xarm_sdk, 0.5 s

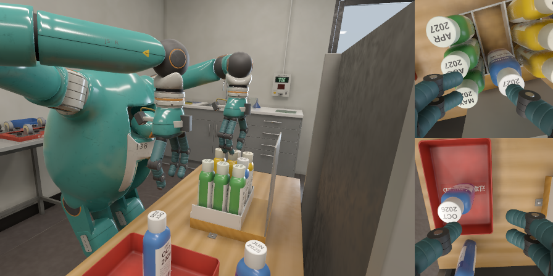R 390 -291 244, 0 0 -100, 1 100 0, 46, tips 0 -32 145, 12 31 147, -12 31 146. L 470 -40 256, 1 0 -100, 32 95 0, 45, tips 0 32 145, 12 -30 146, -12 -30 146. Base. Camera 610 -700 441, -31 92 -23, 94 33 5
right.set_servo_cartesian([389.5, -291.4, 244.2, 179.8, 0.1, 179.3])
right.set_gripper_position(309)
right.move_thumb(0.0, -32.0, 145.5)
right.move_index(11.5, 30.8, 146.6)
right.move_middle(-11.5, 31.1, 146.5)
left.set_servo_cartesian([469.9, -40.1, 255.6, 180.0, 0.6, 161.5])
left.set_gripper_position(300)
left.move_thumb(0.0, 31.8, 145.2)
left.move_index(11.5, -29.8, 146.3)
left.move_middle(-11.5, -29.9, 146.3)
base.move(0.0, 0.0, 0.0)

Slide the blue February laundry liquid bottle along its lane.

right.set_servo_cartesian([389.9, -291.2, 244.0, 179.8, 0.0, 179.3])
right.set_gripper_position(311)
right.move_thumb(0.0, -32.1, 145.4)
right.move_index(11.5, 30.5, 146.6)
left.set_servo_cartesian([494.6, -4.1, 232.3, 180.0, 0.2, 158.7])
left.set_gripper_position(311)
left.move_thumb(0.0, 32.4, 145.1)
left.move_index(11.5, -30.4, 146.3)
left.move_middle(-11.5, -30.3, 146.2)
base.move(-0.1, -0.1, 0.0)
